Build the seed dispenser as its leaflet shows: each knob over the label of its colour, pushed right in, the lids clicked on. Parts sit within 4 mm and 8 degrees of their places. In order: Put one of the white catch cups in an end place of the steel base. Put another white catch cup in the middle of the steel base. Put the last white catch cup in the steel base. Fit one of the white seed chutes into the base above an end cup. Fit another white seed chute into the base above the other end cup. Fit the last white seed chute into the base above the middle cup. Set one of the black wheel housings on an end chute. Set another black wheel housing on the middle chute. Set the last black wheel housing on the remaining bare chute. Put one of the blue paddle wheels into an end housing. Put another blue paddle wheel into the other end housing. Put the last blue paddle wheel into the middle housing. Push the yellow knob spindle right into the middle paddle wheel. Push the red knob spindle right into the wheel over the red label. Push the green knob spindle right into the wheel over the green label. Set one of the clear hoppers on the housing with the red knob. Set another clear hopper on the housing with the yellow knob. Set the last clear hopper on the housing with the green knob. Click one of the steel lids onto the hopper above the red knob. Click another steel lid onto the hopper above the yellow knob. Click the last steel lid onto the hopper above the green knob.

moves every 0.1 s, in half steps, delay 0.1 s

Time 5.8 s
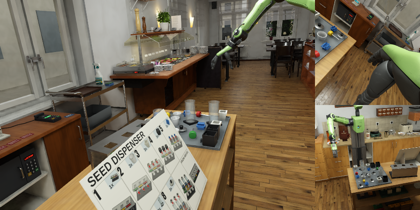C518 R601564612500600500407500536096t515488623i521606624m504606625r487607622e669462583

hold
R514504504503502503500
R536512512507502508500
R561522521514506513500
R581532526523512517500
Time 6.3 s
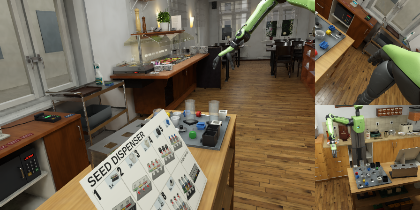C518 R605566613496600504407495537096t515488623i521606624m504606625r487607622e673464585

R591538526531520514500
R592538525536524508500
R591532522540528499500
R595524517542530491500
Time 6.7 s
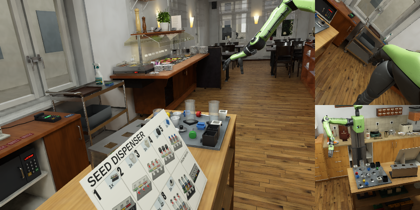C518 R626573620492595531415477548096t515488623i521606624m504606625r487607622e699477593

R604518517542532486500
R614514519540536481500
R621510518535536476500
R622508516531536475500
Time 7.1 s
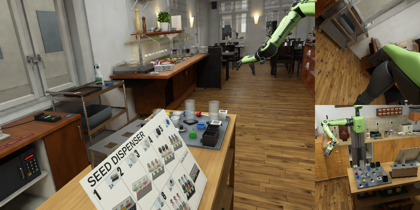C518 R647576624510584553424472559096t515488623i521606624m504606625r487607622e709485594

R620506516528536473500
R623502515527538470500
R623500515523538469500
R623500515519540469500
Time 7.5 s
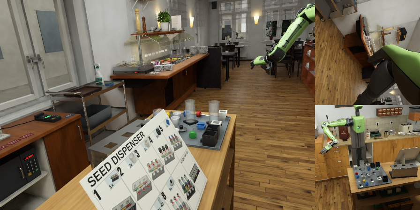C518 R673576627540568561436473572096t515488623i521606624m504606625r487607622e719495592

R622500512515542467500
R619500508511542466500
R617498508510542463500
R613500503508542464500
